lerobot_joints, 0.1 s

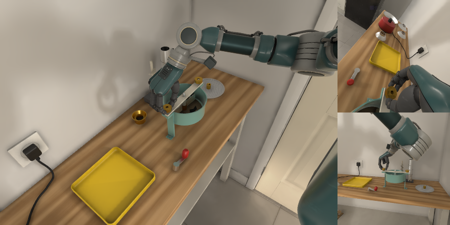R joints 36 39 -43 91 79 -73 -55, 507 -107 157, 2 -2 -100, 9 100 -1, 21, tips 15 29 124, 24 65 125, 6 64 124, -10 43 56, -22 41 51. Torso joints 899. Base. Camera 122 220 640, 53 -46 -71, -69 -73 -4
{"j1.pos": 35.6, "j2.pos": 38.7, "j3.pos": -42.6, "j4.pos": 91.3, "j5.pos": 78.8, "j6.pos": -72.9, "j7.pos": -55.1, "grip.pos": 22, "thumb_x.pos": 14.9, "thumb_y.pos": 28.6, "thumb_z.pos": 124.3, "index_x.pos": 24.1, "index_y.pos": 65.1, "index_z.pos": 125.3, "middle_x.pos": 5.6, "middle_y.pos": 63.5, "middle_z.pos": 124.0, "ring_x.pos": -10.1, "ring_y.pos": 42.7, "ring_z.pos": 55.6, "little_x.pos": -21.8, "little_y.pos": 41.4, "little_z.pos": 50.8, "t1.pos": 899.2, "forward.pos": 0.0, "left.pos": 0.0, "turn_left.pos": 0.0}

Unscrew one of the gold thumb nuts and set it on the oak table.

{"j1.pos": 44.5, "j2.pos": 33.3, "j3.pos": -48.7, "j4.pos": 78.8, "j5.pos": 87.5, "j6.pos": -88.3, "j7.pos": -83.7, "grip.pos": 6, "thumb_x.pos": 15.4, "thumb_y.pos": 44.1, "thumb_z.pos": 119.5, "index_x.pos": 22.8, "index_y.pos": 57.3, "index_z.pos": 123.1, "middle_x.pos": 6.4, "middle_y.pos": 59.9, "middle_z.pos": 123.2, "ring_x.pos": -10.2, "ring_y.pos": 42.8, "ring_z.pos": 55.5, "little_x.pos": -21.4, "little_y.pos": 41.4, "little_z.pos": 50.7, "t1.pos": 899.5, "forward.pos": -0.2, "left.pos": 0.0, "turn_left.pos": 0.0}
